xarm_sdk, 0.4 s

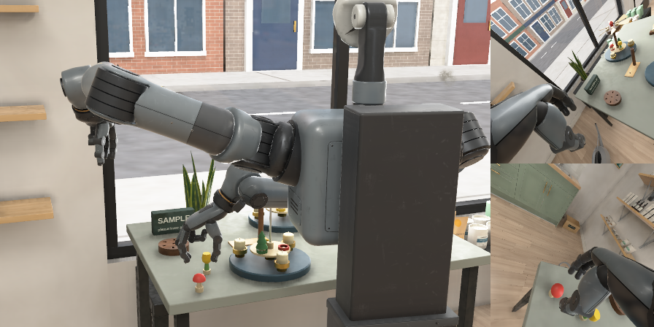R 307 307 92, 0 -1 -100, 25 97 -1, 48, tips 17 15 123, 26 79 125, 6 79 125, -13 40 67. L 458 529 312, 0 0 -100, -96 27 -1, 48, tips 17 -15 124, 26 -79 125, 6 -79 125, -13 -40 67. Base. Camera -1096 447 670, 96 -17 -24, -17 -98 1
right.set_servo_cartesian([307.4, 307.1, 91.5, -179.7, 0.2, 165.6])
right.set_gripper_position(424)
right.move_thumb(16.7, 14.5, 123.2)
right.move_index(26.4, 78.7, 124.7)
right.move_middle(5.6, 79.2, 124.7)
right.move_ring(-13.1, 40.4, 66.7)
left.set_servo_cartesian([458.3, 529.4, 312.0, -179.7, -0.1, -105.5])
left.set_gripper_position(423)
left.move_thumb(17.0, -14.7, 123.7)
left.move_index(26.4, -78.9, 125.0)
left.move_middle(5.6, -79.2, 125.1)
left.move_ring(-13.1, -40.3, 66.7)
base.move(0.0, 0.0, 0.0)

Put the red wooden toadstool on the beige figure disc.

right.set_servo_cartesian([305.5, 311.5, 75.6, -180.3, -0.4, 165.6])
right.set_gripper_position(422)
right.move_thumb(16.8, 15.0, 123.2)
right.move_index(26.4, 78.1, 124.7)
right.move_middle(5.6, 79.3, 124.7)
right.move_ring(-13.2, 40.5, 66.2)
left.set_servo_cartesian([458.7, 528.8, 311.9, -179.7, -0.1, -105.5])
left.set_gripper_position(425)
left.move_thumb(16.6, -14.7, 123.7)
left.move_index(26.8, -79.2, 124.9)
left.move_middle(5.6, -79.7, 125.0)
left.move_ring(-13.2, -40.5, 66.5)
